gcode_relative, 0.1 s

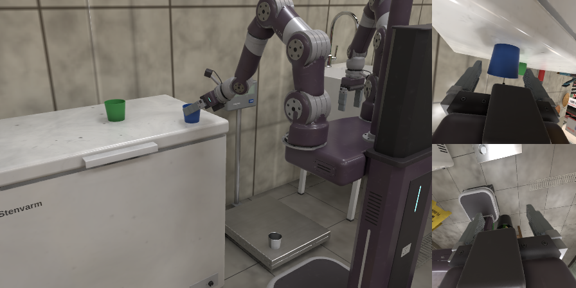R 289 -346 867, 0 1 -100, 0 -100 -1, 94. L 523 276 904, 78 38 -51, -44 90 0, 94. Camera -623 989 1284, 76 -54 -36, -58 -82 0

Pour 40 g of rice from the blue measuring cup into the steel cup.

T2 G91 G1 X9.1 Y4.5 Z-6.0 A0.0 B0.0 C0.0 S94.0
